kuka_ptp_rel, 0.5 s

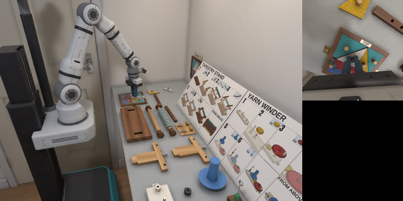R joints -23 20 126 0 34 -8, 438 158 28, 0 0 -100, 51 -86 0, 10. Torso joints 425. Base. Camera 217 -1078 638, 23 86 -46, 96 -27 -1

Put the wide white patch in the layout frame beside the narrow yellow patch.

PTP_REL {A1 0.10, A2 0.55, A3 -0.24, A4 0.18, A5 0.14, A6 -0.24}
GRIP(25.3)
